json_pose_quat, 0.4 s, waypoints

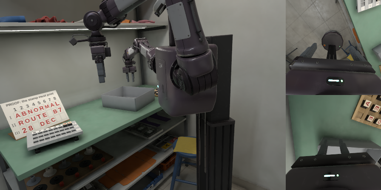R 192 -852 144, -1 0 -100, -85 52 1, 38. L 375 8 344, 0 0 -100, 0 -100 0, 110. Base. Camera 329 777 469, -14 -95 -27, -98 16 -8
{"right": {"position": [0.192, -0.852, 0.144], "rotation": [0.003, 0.490, -0.871, -0.003], "gripper": 0.038}, "left": {"position": [0.375, 0.008, 0.344], "rotation": [0.001, -1.000, 0.000, 0.001], "gripper": 0.110}, "base": [0.000, 0.000, 0.000]}

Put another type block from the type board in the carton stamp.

{"right": {"position": [0.192, -0.853, 0.144]}, "left": {"position": [0.375, 0.007, 0.344], "rotation": [0.000, -1.000, 0.000, 0.001]}, "base": [-0.016, -0.042, -0.218]}
